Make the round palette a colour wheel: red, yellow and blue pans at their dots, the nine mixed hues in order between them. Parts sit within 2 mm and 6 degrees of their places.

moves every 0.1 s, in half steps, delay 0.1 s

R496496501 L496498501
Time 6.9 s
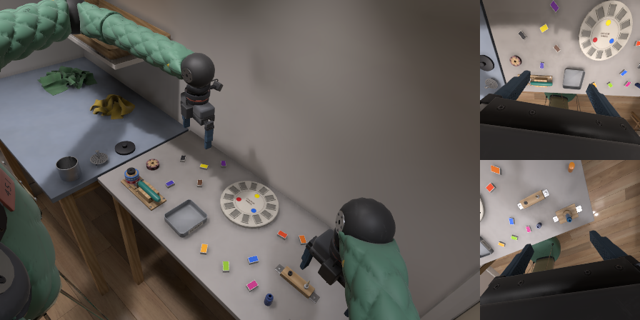C542 R558653321500600500562500421110e539615198 L480651436500600500562500421110e372592503

Re507500510
Re510486509 L498498499
R498496499e511476505
Re511474505
Re511474505
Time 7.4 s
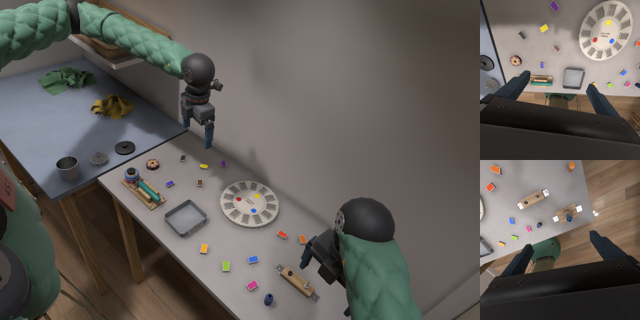C542 R558653321500600500561500421110e540611197 L480651436500600500562500421110e373592503

Re510478507
Re509480505
Re510482509
Re510482509
Re510482509
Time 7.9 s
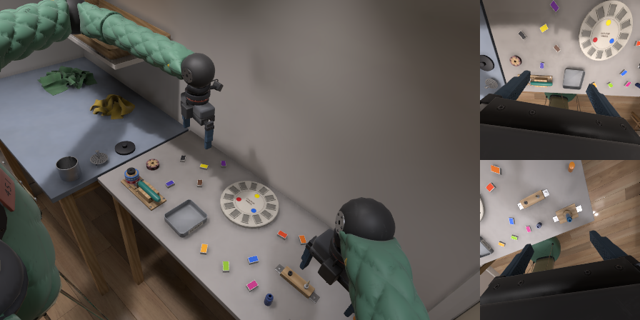C542 R558653321500600500562500421110e541601196 L480651436500600500562500421110e373592503

Re510480509
Re510480509
Re509484511
Re509484511
Re509484511
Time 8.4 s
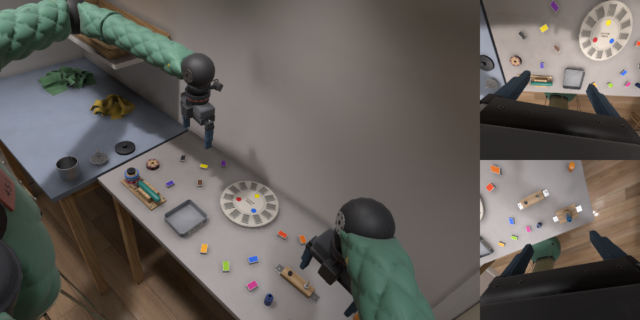C542 R558653321500600500561500421110e542595196 L480651436500600500562500421110e373592503

Re509484511
Re509484511
Re509484511
hold
hold
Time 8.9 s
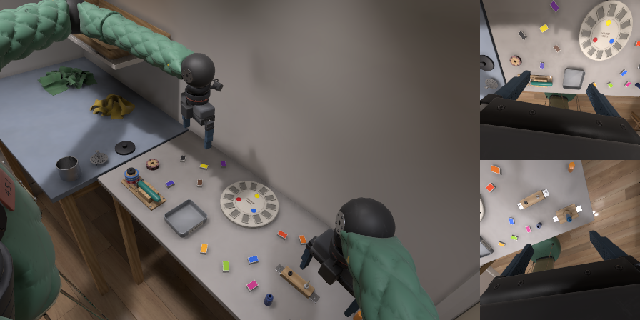C542 R558653321500600500561500421110e543590196 L480651436500600500562500421110e373592503

hold
R503502511500504500460 L486500504
R510510524500508500460 L471502508
R521520545500514500460 L450508517
R532530565501522498460e542526574 L428512526
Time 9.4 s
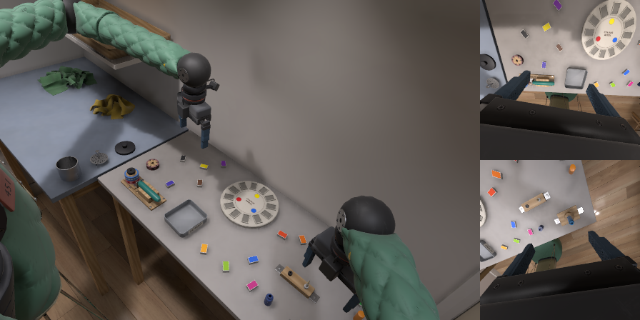C542 R560655325499600500558500419094e545591199 L476652437500600500562500421110e369592503

R538538579501528498460e547528592 L412516532
R543542585500530500500e545532598 L404516533
R544546587500530500500 L399516534
R545550585501530498500 L400516532
R545552583501530498500 L400518532
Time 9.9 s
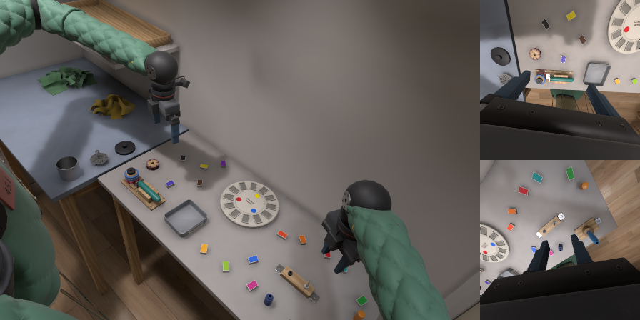C542 R572667347499600500535500406043e555598220 L452657446500600500561500421110e342592503

R543556583501532498500 L399518534
R542560580501532498500 L402518533
R541566576501530498500 L400518532
R539574569501530498500 L399518534
R533580561501530498500e506542585 L400518532
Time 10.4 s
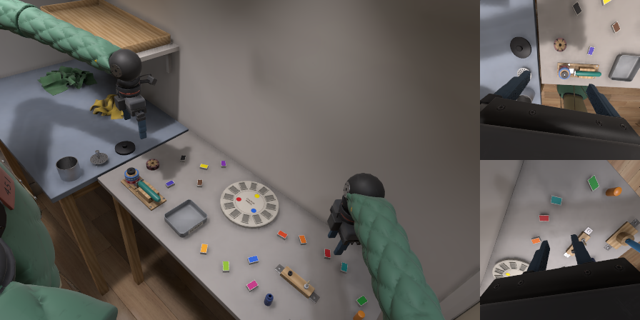C542 R585687371499600499503499400043e561611248 L422663456500600500561500421110e302588492

R525582544501528498500 L402516533
R518580526502524499500 L402516531
R509564511502518499500 L403516529
R502540501501510498500 L405516529
R501522496 L411514529
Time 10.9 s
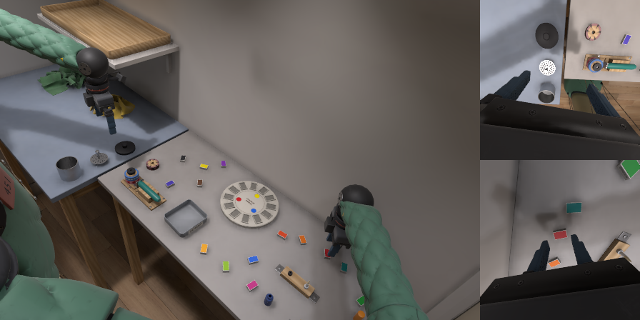C542 R589705379500600500484499401043e561619258 L398668465500600500561500421110e278582479

R501510496e498510514 L425512525e443484451
Re499506512 L448508517
L468504510
L484502504
L496498499
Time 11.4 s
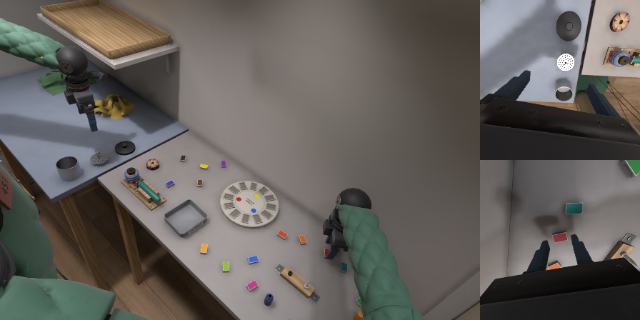C542 R589707378500600500483500401043e560621259 L382671470500600500562500421110e262576465

hold
hold
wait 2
L499496496
R499496496 L499494496
L499494496
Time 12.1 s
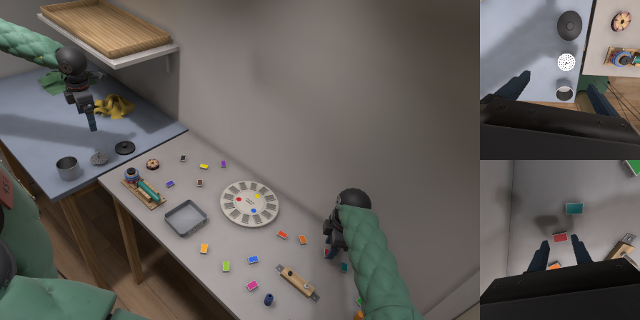C542 R589707378500600499483500401043e560620259 L382671470500600500562500421110e262576465

R499496496
hold
hold
R501508498
R501518498
R501522498
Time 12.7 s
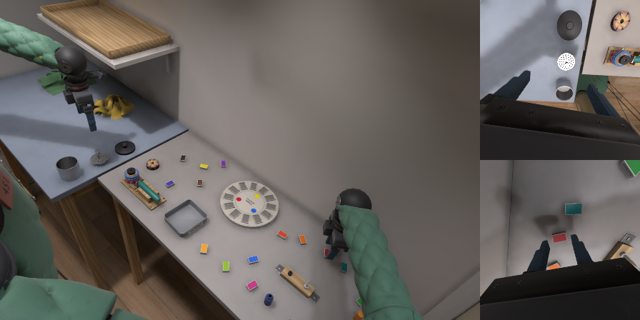C542 R589708378500600499483500401043e560621259 L382671470500600500562500421110e262576465

R501518498
R499512498
R499504498
hold
R499498498500500500460
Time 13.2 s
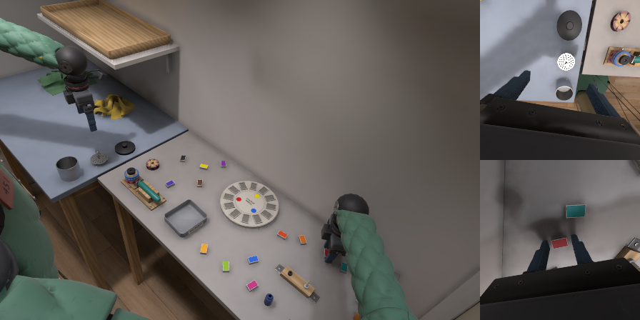C542 R589712378500600499483499401043e560623260 L382671470500600500562500421110e262576465

R499498498500500500460
R501498498502500501460
R501498498502500501467
R499496498
R499486498
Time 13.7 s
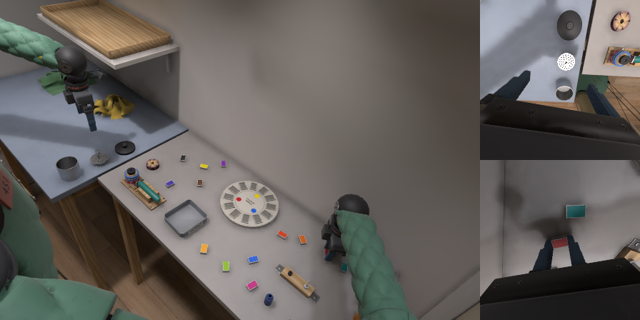C542 R589712378500600500483500401029e560623259 L382671470500600500562500421110e262576465

R498472499500504500500
R491458504500514500500
R481448509500524500500
R466448518500530500500
R451454528500534500500
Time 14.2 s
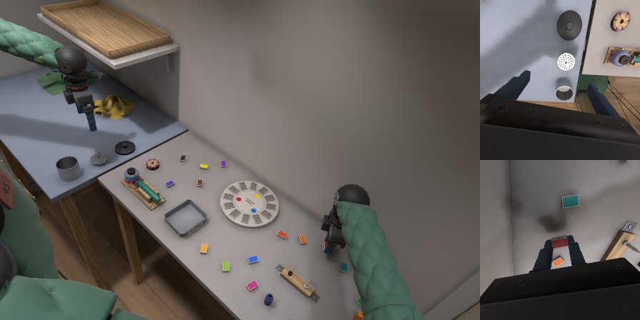C542 R586703380500600500471500404029e560620259 L382671470500600500562500421110e262576465

R440468535500536500500
R435476538500536500500
R435484538500536500500
R435488540500536500500
R433494539500536500500
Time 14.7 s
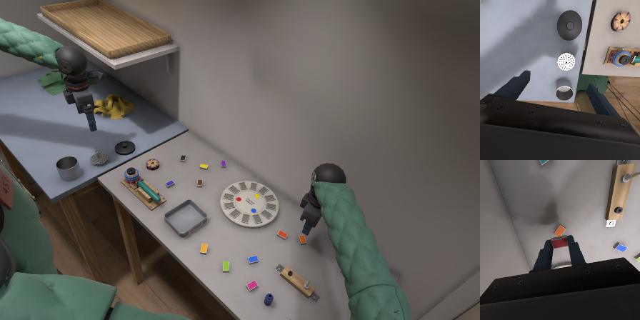C542 R569696390500600500440500420029e560621265 L382671470500600500562500421110e262576465

R431496539502536501500
R433498538501534502500
R433498538499534502500
R433496539500536500500
R432496541501536498500e491518556
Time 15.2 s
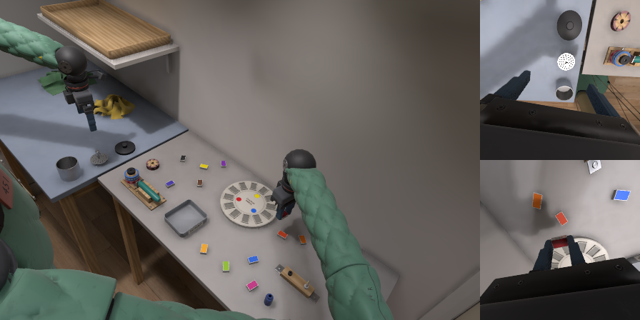C542 R551696402500600500417499444029e559627275 L382671470500600500562500421110e262576465

R433498539500534500500
R433498539500534500500
R431498539500536500500
R433498538502536501500
R433500539502536501500
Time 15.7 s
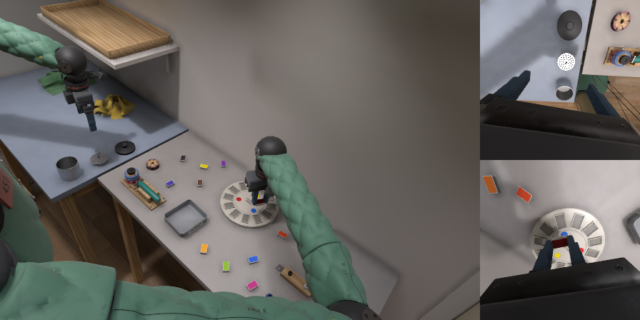C542 R532696414500600499403500475029e556633288 L382671470500600500562500421110e262576465

R433502539500536500500
R433504539500536500500
R435510538500536500500
R443516534500532500500
R453520526500528500500
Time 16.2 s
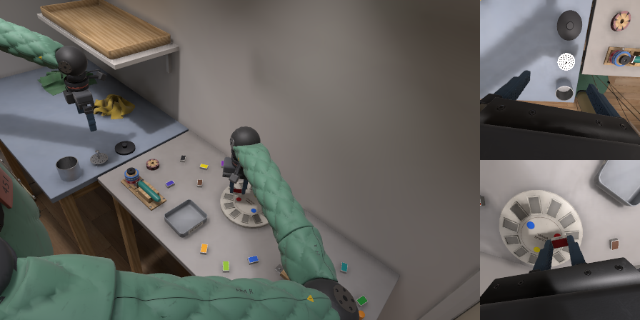C542 R514698425500600500400500510029e549641302 L382671470500600500562500421110e262576465

R473522513502518499500
R486520504502510499500
R499514498
R501508496
hold
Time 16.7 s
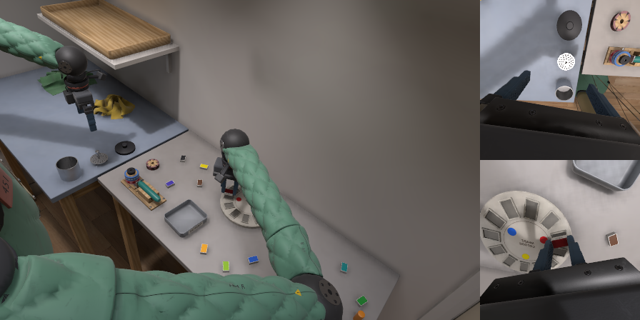C542 R509704428500600500402500522029e545646307 L382671470500600500562500421110e262576465

hold
hold
R500504500
R500512500500498500500
R501514498
R501512498
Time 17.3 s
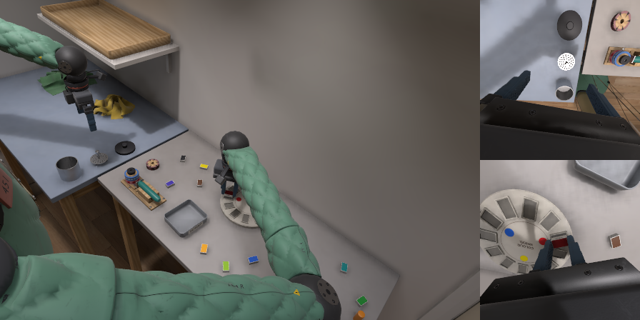C542 R509706428500600500402500521029e545647307 L382671470500600500562500421110e262576465

R499508498
R499504498
R499504498
R499504498499500502510
R499504498499500502507
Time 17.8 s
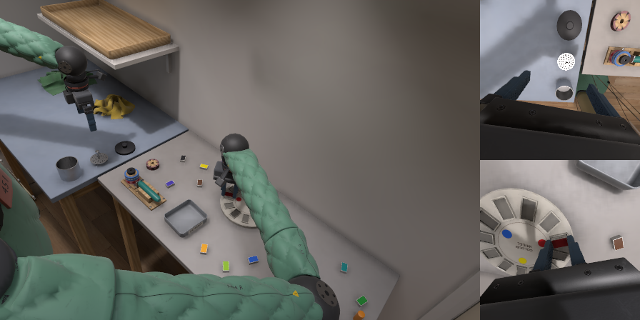C542 R509708428500600500402500521032e544648307 L382671470500600500562500421110e262576465

hold
hold
R499494498
R499484496
R501472498501498498496
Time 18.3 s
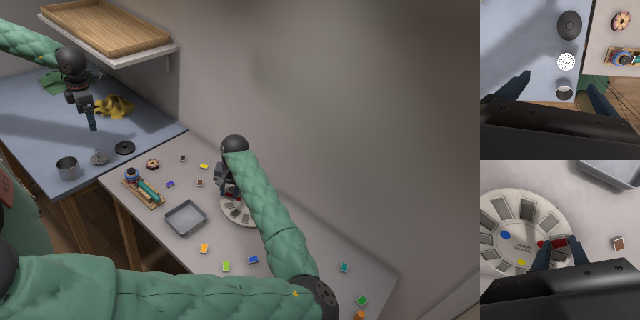C542 R509708428499600500402500521036e544648307 L382671470500600500562500421110e262576465

R498466501498490499500
R495466505498480501500
R490468514498470499500
R484470520498466499500
R478474525496464501500
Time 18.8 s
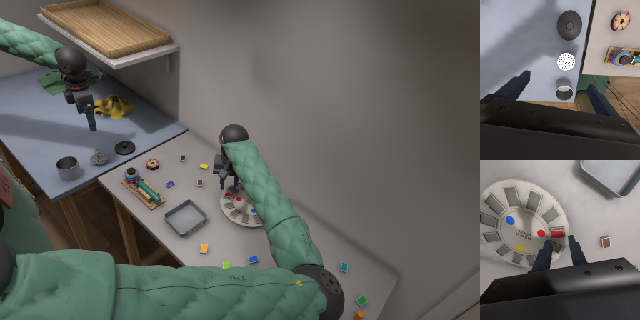C542 R508700431500600498400500503032e546643310 L382671470500600500562500421110e262576465

R478478527496464501500
R477484531498464499500
R479488531498464499500
R477490531498466499500
R477492531498466499500
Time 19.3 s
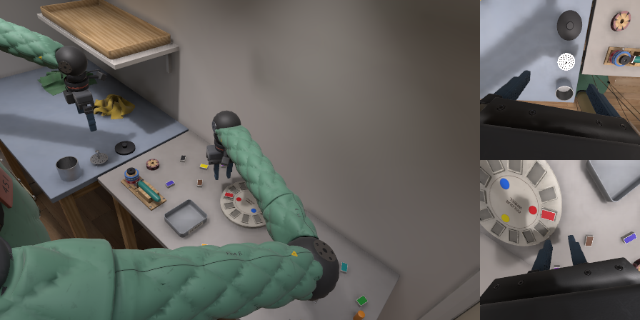C542 R502696440501600495405500470032e544637322 L382671470500600500562500421110e262576465

R477492531499464498500
R477494531497464497500
R474498532496464499500
R478496533498464499500
R479498531499464498500
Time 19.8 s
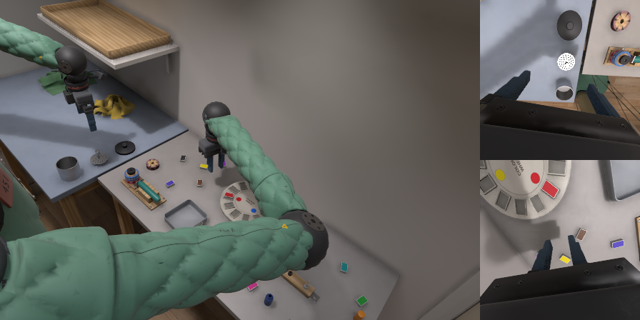C542 R496696449505600493420499440032e540633334 L382671470500600500562500421110e262576465

R477500531499466498500
R477500531499466498500
R476502533499464498500
R479504531499464498500
R477508531501464498500
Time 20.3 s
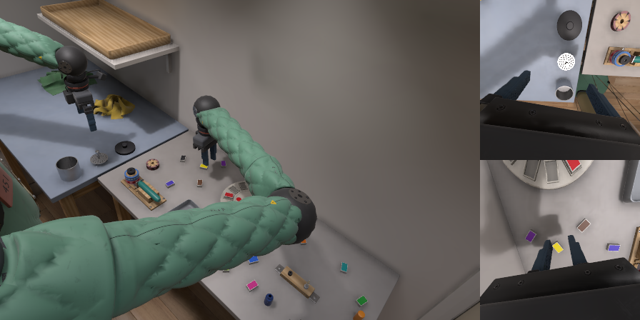C542 R489697459509599493445499416032e535628346 L382671470500600500562500421110e262576465

R479512530501466498500
R482516526499466498500
R488522520499468496500e474506528
R490522512501472498500
R495522503501482498500
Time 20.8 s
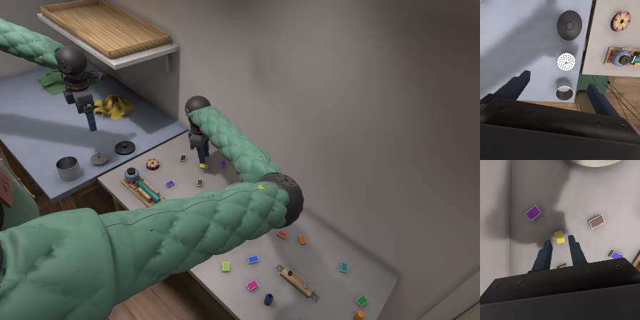C542 R485703466513599496477499403032e529627354 L382671470500600500562500421110e262576465

R498516499502490499500
R499512498
R501506498500500500500
hold
hold
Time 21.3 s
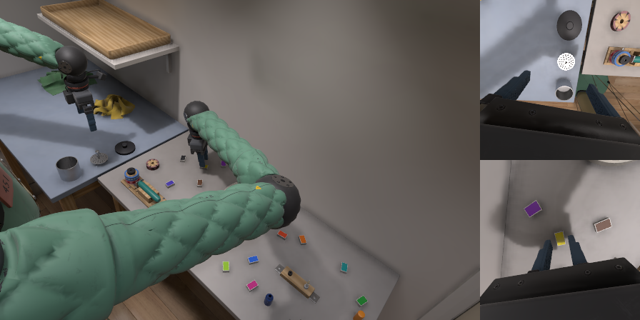C542 R485707467514599497481500402032e528628355 L382671470500600500562500421110e262576465

hold
hold
R501506496
R501518496
R501522496
R499516498
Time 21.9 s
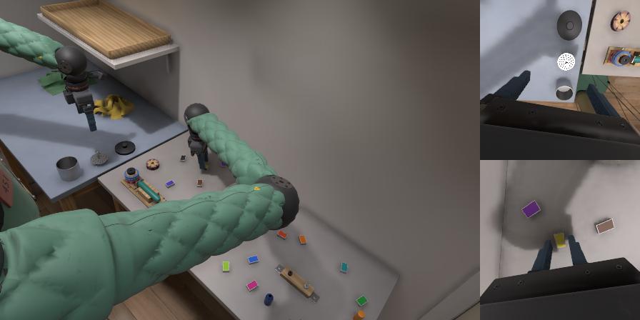C542 R485710467514599497481500402032e528629355 L382671470500600500562500421110e262576465

R499510498
hold
hold
R499498496500500500468
hold
hold
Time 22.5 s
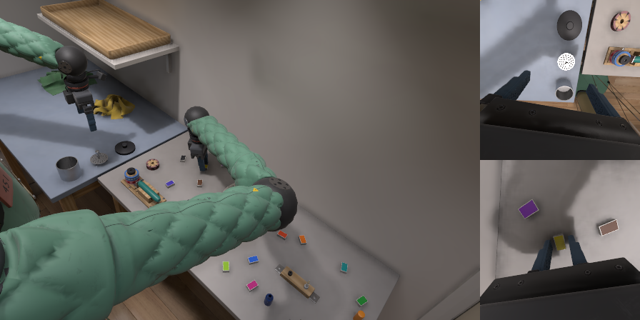C542 R485712467514599497481500402032e527631355 L382671470500600500562500421110e262576465

hold
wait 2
R501494498
R501484498
R501472496502498501500
R508458492502488501500
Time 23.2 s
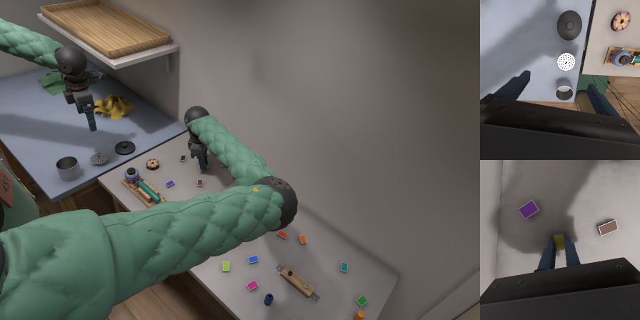C542 R485711467514599497481500402018e528630355 L382671470500600500562500421110e262576465

R522448487500478500500
R541446478500470500500
R559454469499466502500
R568466463499466502500
R573478460498466499500
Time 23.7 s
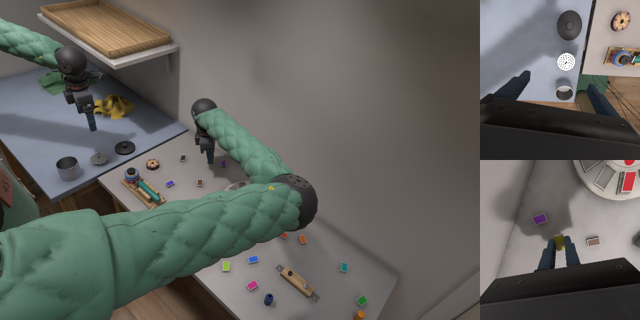C542 R495698462514599501506500400018e540619345 L382671470500600500562500421110e262576465

R573486460500466500500e533486455
R573490462500464500500e532488453
R573494460500464500500e530488452
R573496460500466500500
R576498459500466500500
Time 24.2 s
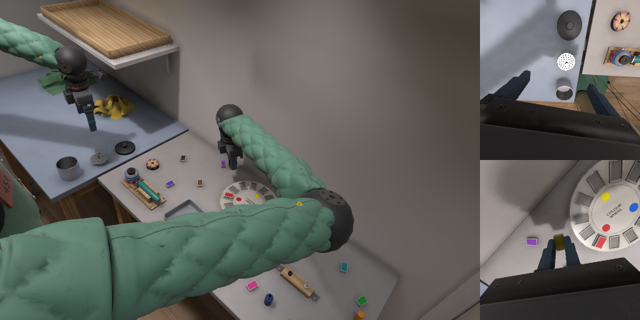C542 R516696451513599505539500408018e550614329 L382671470500600500562500421110e262576465

R573500460500466500500
R573504460500466500500
R571508462500466500500
R562516465500470500500
R549520472500476500500
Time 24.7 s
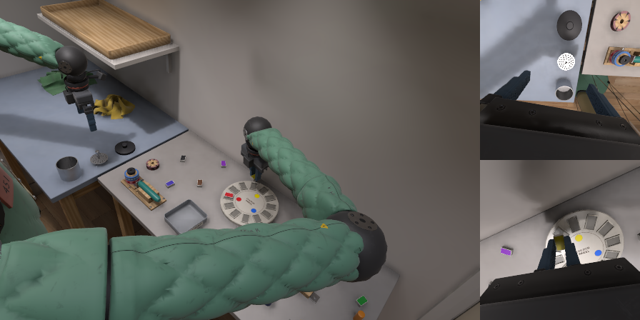C542 R534697442510599509564500423018e556611317 L382671470500600500562500421110e262576465

R528522483501484498500
R508520492501490498500
R501514498
R501506498
R499502498
